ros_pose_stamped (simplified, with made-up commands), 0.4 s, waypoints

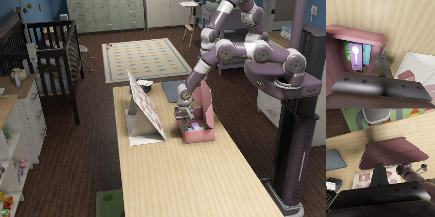R 412 -32 301, 9 0 -100, 3 100 0, 0. L 548 70 71, 0 -13 -99, 100 -3 0, 2. Base. Camera 878 1503 961, -14 -87 -47, -98 17 -4
right_pose: {position: {x: 0.4123, y: -0.0323, z: 0.3012}, orientation: {x: 0.014, y: 0.999, z: -0.001, w: 0.044}}
right_gripper: {position: 0.0000}
left_pose: {position: {x: 0.5477, y: 0.0697, z: 0.0710}, orientation: {x: 0.716, y: 0.695, z: -0.047, w: 0.046}}
left_gripper: {position: 0.0025}
base: {forward: 0.0000, left: 0.0000, turn_left: 0.000}

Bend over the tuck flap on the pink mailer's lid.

right_pose: {position: {x: 0.4456, y: -0.0341, z: 0.2625}, orientation: {x: 0.014, y: 0.999, z: -0.002, w: 0.039}}
right_gripper: {position: 0.0002}
left_pose: {position: {x: 0.5482, y: 0.0694, z: 0.0706}, orientation: {x: 0.716, y: 0.695, z: -0.049, w: 0.045}}
left_gripper: {position: 0.0000}
base: {forward: -0.0001, left: 0.0000, turn_left: 0.000}
